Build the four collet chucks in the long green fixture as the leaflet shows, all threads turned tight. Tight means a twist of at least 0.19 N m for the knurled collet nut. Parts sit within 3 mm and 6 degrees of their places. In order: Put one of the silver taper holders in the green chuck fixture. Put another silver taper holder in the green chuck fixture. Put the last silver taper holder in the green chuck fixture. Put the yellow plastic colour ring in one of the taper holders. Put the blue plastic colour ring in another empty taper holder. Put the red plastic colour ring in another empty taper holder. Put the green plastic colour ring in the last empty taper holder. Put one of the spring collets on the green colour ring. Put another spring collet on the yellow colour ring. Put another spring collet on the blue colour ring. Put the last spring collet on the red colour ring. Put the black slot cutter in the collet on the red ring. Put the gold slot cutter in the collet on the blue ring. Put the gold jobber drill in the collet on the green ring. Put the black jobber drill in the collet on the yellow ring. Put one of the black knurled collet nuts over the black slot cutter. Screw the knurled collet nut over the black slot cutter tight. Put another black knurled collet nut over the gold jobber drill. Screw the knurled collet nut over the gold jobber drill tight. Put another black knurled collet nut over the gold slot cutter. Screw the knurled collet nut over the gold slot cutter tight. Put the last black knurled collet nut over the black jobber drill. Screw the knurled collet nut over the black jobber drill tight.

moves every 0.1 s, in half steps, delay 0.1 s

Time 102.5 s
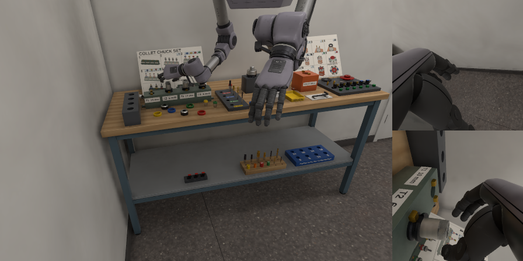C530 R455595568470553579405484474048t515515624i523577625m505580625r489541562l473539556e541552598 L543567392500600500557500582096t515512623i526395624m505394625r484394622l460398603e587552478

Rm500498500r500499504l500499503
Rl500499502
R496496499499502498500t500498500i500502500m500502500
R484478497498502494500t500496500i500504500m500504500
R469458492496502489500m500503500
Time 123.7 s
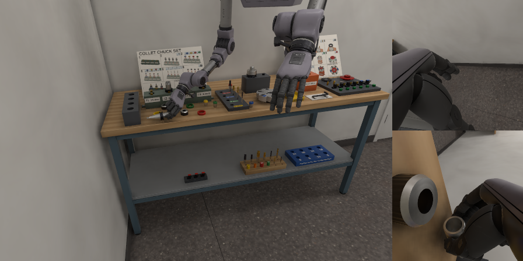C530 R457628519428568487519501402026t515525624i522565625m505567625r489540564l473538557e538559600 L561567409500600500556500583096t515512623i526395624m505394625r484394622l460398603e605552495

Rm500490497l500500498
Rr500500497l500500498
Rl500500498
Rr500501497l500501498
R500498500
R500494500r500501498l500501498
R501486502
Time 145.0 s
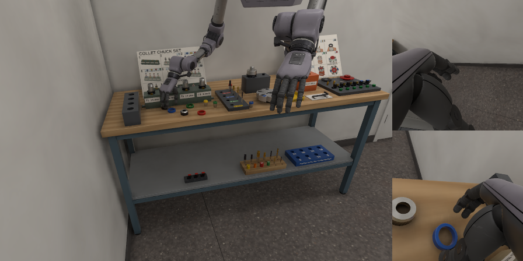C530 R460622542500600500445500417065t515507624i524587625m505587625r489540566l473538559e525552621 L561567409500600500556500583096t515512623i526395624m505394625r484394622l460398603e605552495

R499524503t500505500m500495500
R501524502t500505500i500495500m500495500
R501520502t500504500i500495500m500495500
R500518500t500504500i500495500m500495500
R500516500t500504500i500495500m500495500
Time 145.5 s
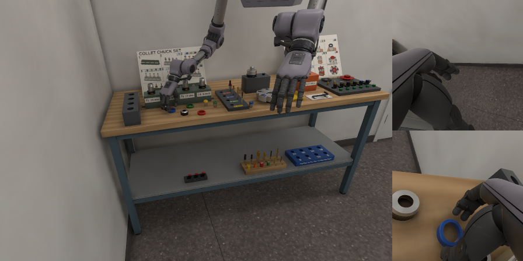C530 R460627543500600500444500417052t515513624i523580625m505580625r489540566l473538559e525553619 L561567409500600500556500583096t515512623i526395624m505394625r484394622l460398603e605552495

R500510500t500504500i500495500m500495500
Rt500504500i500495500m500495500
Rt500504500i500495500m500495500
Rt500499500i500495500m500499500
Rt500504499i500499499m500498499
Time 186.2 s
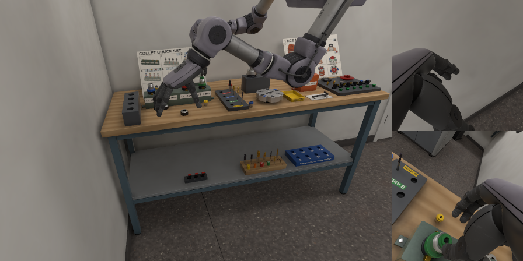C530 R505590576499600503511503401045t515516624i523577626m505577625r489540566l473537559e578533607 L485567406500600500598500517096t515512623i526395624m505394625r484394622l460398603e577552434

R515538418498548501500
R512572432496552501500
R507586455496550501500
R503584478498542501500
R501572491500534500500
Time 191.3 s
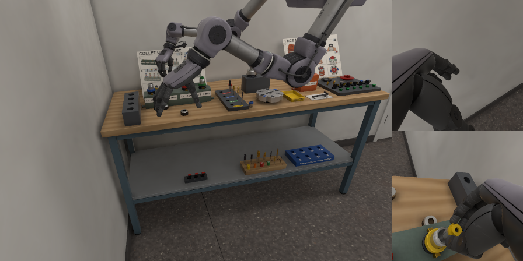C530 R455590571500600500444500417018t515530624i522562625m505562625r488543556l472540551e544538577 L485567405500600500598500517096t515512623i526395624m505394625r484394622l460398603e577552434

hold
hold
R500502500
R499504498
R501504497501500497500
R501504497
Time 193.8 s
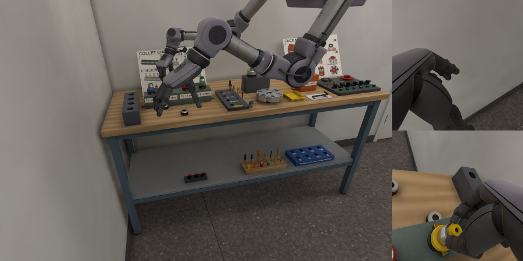C530 R455597570501600502444502417018t515529624i522562625m505562625r488543556l472540551e543538575 L485567405500600500598500517096t515512623i526395624m505394625r484394622l460398603e577552434

R500498500i500501500
R500486500t500500499i500501500m500502500
R500474500t500499500i500502500
R499480503t500495500i501506500m500506500r500499502l500499501
Rt500492500i501509500m500509500r500499505l500499504
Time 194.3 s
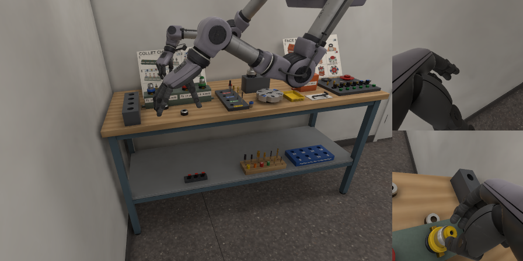C530 R455593570501600502444502417022t515527624i522565625m505565625r488543556l472540551e544538576 L485567405500600500598500517096t515512623i526395624m505394625r484394622l460398603e577552434

R500500500t500491500i501510500m500510500r500497506l500499504
Rt500494500r500498506l500499505
Rr500499505l500499504
R504498499500498500500t500503500i500498500m500498500r500500504l500499504
R521488494500494500500t500505500i500498500m500498500
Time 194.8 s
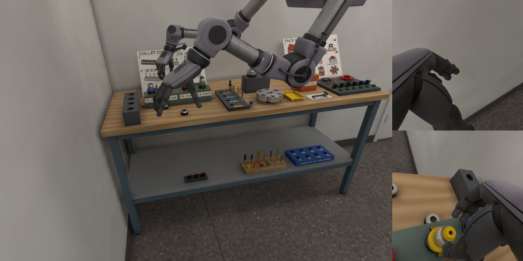C530 R455593570501600502444502417043t515518624i523575625m505576625r489540564l473538558e544538576 L485567405500600500598500517096t515512623i526395624m505394625r484394622l460398603e577552434

R545478490500488500500t501509499i500497500m500496499r500500499l500500499
R576480486500482500500t500501500m500498500r500500501l500500501
R597488480497478499500t500502500i500498500m500498500r500501500l500500501
R615494476497474499500t500497500i500499500m500500501r500500501
R618498475497474499500t500498500
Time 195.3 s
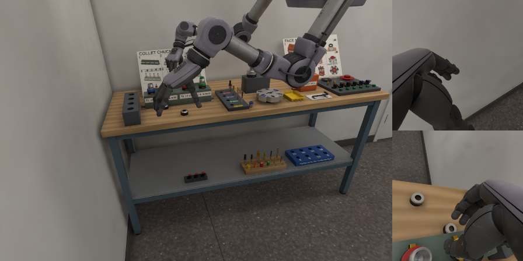C530 R476588565500600502460502409033t515524624i523572625m505572625r489540566l473538560e563544587 L485567405500600500599500517096t515512623i526395624m505394625r484394622l460398603e577552434

R624500473497472499500
R626502472497470499500
R624502473497472499500
R624500473499472498500
R625500475499472498500
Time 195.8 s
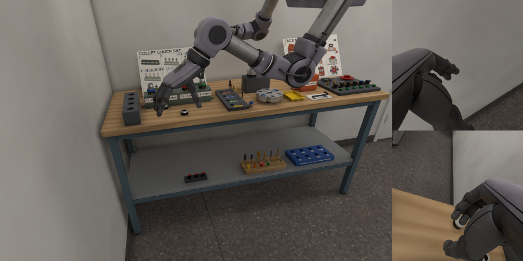C530 R507588558500600502482502402035t515522624i523572625m505572626r489540566l473538560e584541600 L485567405500600500598500517096t515512623i526395624m505394625r484394622l460398603e577552434

R625500475497472497500
R622500473497472497500
R620502474497472499500
R622506473497472499500
R620514474497472499500
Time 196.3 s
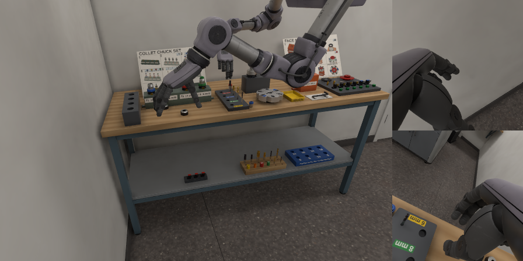C530 R541588551500600501509501400035t515522624i523572625m505572626r489540566l473538560e604529612 L485567405500600500598500517096t515512623i526395624m505394625r484394622l460398603e577552434

R616536475499472498500
R603558478499472498500
R578578481499474498500
R551588488500476500500
R527578492500480500500
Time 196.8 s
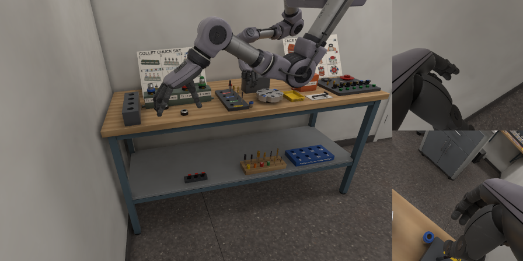C530 R567603545500600500534500406035t515522624i523572625m505572626r489540566l473538560e629537595 L485567405500600500598500517096t515512623i526395624m505394625r484394622l460398603e577552434

R513560495501486497500
R504546499502490499500
R502538499500492500500
R502522499
R500506500500498500500
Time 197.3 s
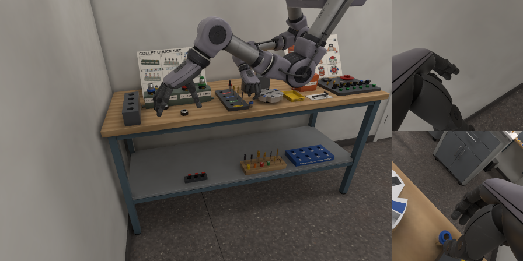C530 R570617544500600500544499410035t515522624i523572625m505572626r489540566l473538560e631546576 L485567405500600500598500517096t515512623i526395624m505394625r484394622l460398603e577552434

hold
hold
R500502500
R500508500
R499510503
R499512503
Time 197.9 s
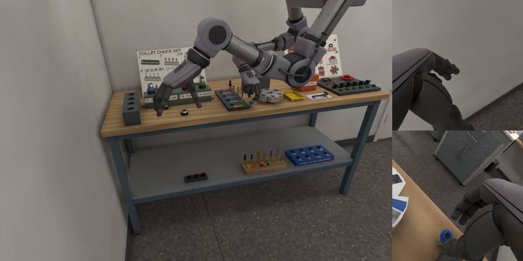C530 R570618544500600500545500410035t515522624i523572625m505572626r489540566l473538560e631546576 L485567405500600500598500517096t515512623i526395624m505394625r484394622l460398603e577552434

R498512501502500499500
R498510501
R498510501
R498510501
R500510500
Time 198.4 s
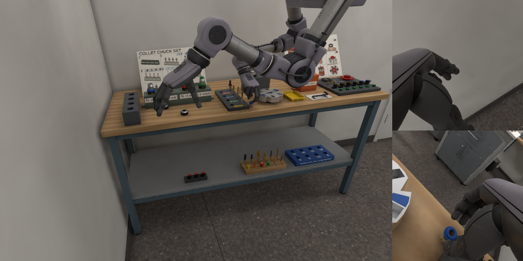C530 R570621545500600500545500411035t515522624i523572625m505572626r489540566l473538560e630548574 L485567406500600500598500517096t515512623i526395624m505394625r484394622l460398603e577552434

R500508500
R500508500
R500510500
R500510500
R500508500
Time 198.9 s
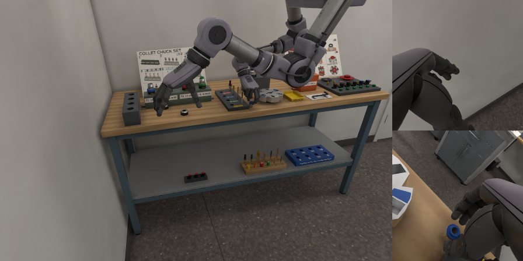C530 R570624545501600500545500410035t515522624i523572625m505572626r489540566l473538560e630548573 L485567405500600500598500517096t515512623i526395624m505394625r484394622l460398603e577552434

R500506500
hold
hold
Rm500498499
Rt500503500i500496500m500495499
Rt500504501m500494500
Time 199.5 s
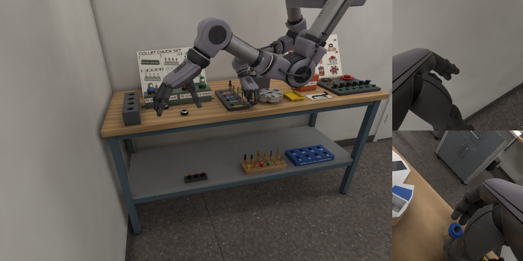C530 R570625545500600500545500410033t515522624i523571625m505570625r489540566l473538560e629548573 L485567405500600500598500517096t515512623i526395624m505394625r484394622l460398603e577552434

Ri500495500
Rt500504500i500495500m500495500
Rt500505500i500495500m500495500
Rt500505500i500495500m500495500
Rt499500500i500495500m500500499
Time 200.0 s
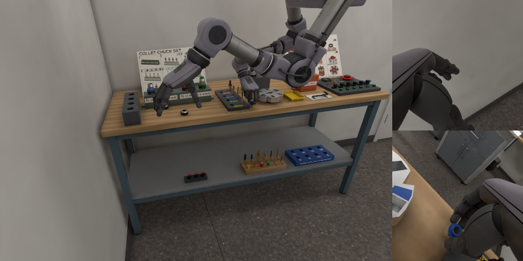C530 R570625545500600500545500410021t515528625i522564625m505563626r489540566l473538560e629548573 L485567405500600500598500517096t515512623i526395624m505394625r484394622l460398603e577552434

Rt500502499i500499500m500498499
Rt500507498i500498499m500496499r500500499l500500499
Rt501513497i500497499m500494499r500500497l500500497
Rt501511497
Ri500496499r500500497l500500497
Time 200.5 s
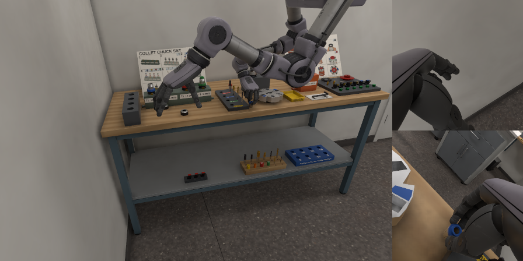C530 R570625545500600500545500410018t515529624i522562625m505563626r489540564l473538558e629548573 L485567405500600500598500517096t515512623i526395624m505394625r484394622l460398603e577552434

Ri500495498m500494497r500500497l500500498
Rl500500498
Rt501510498r500500497l500500498
R500494500500502500500l500501498
R498470501500506500500r500501497l500501498
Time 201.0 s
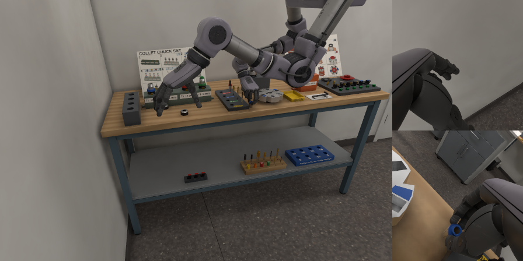C530 R570625545500600500544500410018t515529624i522562625m505562625r489540560l473538554e629548573 L485567405500600500598500517096t515512623i526395624m505394625r484394622l460398603e577552434

R496442501500512500500l500501498
R492414503500522500500r500501498l500501498
R482398504500528500500
R465392508500532500500t501513497i500495499m500494498r500501499l500501499
R446398509498534501500t501514496
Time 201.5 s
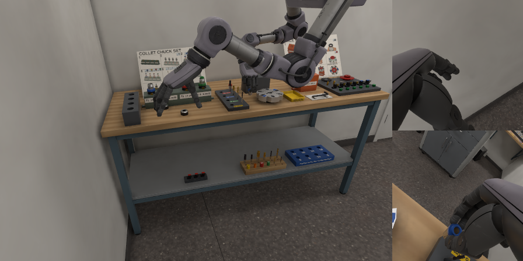C530 R567604545500600501527501404018t515529624i522562625m505562625r488541557l472539551e632540588 L485567406500600500598500517096t515512623i526395624m505394625r484394622l460398603e577552434

R420412509498534501500i500494498m500493497r500501499
R400438512498532501500t501513496r500501499
R386464513498534501500
R379486518498536501500
R377496518498534501500
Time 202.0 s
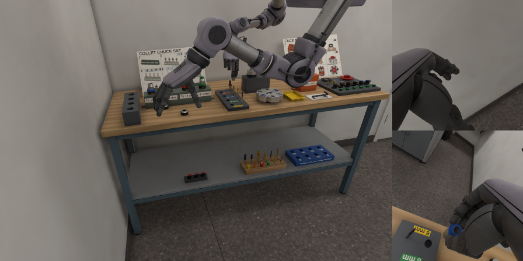C530 R542586549501600501496501400018t515530624i522562625m505562625r488543556l472540551e610525614 L484567406500600500598500517096t515512623i526395624m505394625r484394622l460398603e577552434

R374500517500534500500
R373500518501534502500
R374500517501534502500
R380500520501534502500
R379500518501534502500
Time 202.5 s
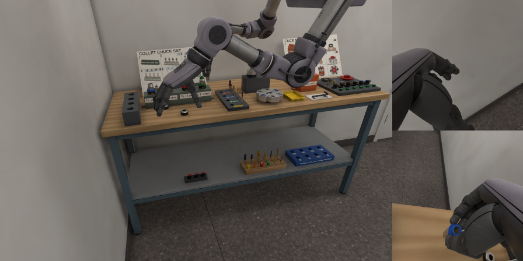C530 R508586554501600499464500407018t515530624i522562625m505562625r488543556l472540551e592539603 L485567405500600500598500517096t515512623i526395624m505394625r484394622l460398603e577552434

R377500518501534502500
R374500517503534501500
R376500517503534501500
R376500517503534501500
R377500518503534501500
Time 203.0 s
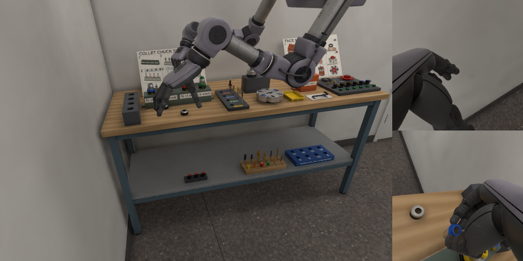C530 R474586559501600499436500423018t515530624i522562625m505562625r488543556l472540551e569547585 L485567405500600500598500517096t515512623i526395624m505394625r484394622l460398603e577552434

R377500518503534501500
R382502515501532504500
R386504513503532503500
R405506513503526501500
R423508511503522501500
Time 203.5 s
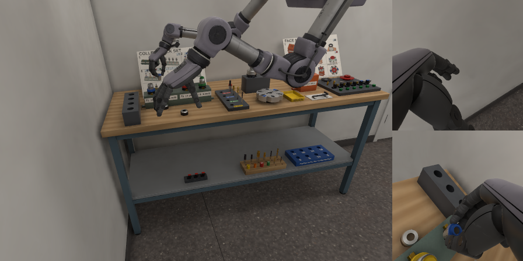C530 R442586564501600499416500446018t515530624i522562625m505562625r488543556l472540551e543540569 L485567405500600500598500517096t515512623i526395624m505394625r484394622l460398603e577552434

R441514508503518501500
R458518502503512501500
R479514501503506501500
R494506500
hold
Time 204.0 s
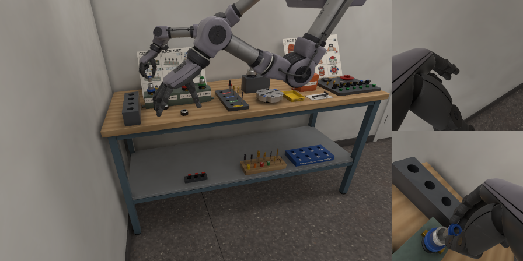C530 R430589566501600499410500456018t515530624i522562625m505562625r488543556l472540551e528528562 L484567405500600500598500517096t515512623i526395624m505394625r484394622l460398603e577552434

hold
R500500500501500502500
hold
R500502500502500499500
R499502498
